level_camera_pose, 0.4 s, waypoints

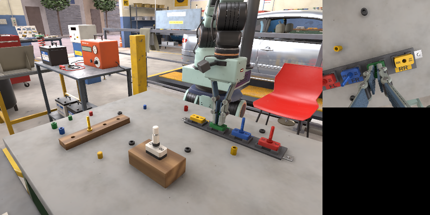R 175 271 553, 0 100 -1, -73 0 68, 6. Base. Camera 1201, 0 39 92, 100 1 0
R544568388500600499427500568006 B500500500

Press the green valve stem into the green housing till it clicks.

R544567388500600500427500569000
